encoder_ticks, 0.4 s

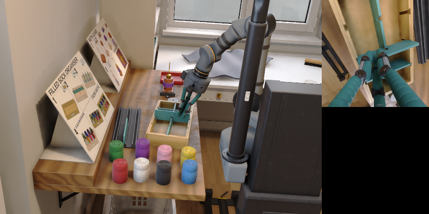R joints -36 -21 -5 143 11 30 11, 299 348 80, 4 32 -95, -40 87 28, 11. Torso joints 683. Base. Camera -1170 422 839, 90 1 -45, 4 -100 6
1634,1806,1991,3678,2170,2392,2173,11,683,0,0,2048

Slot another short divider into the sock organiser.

1652,1772,2053,3712,2275,2285,2129,7,683,0,0,2048
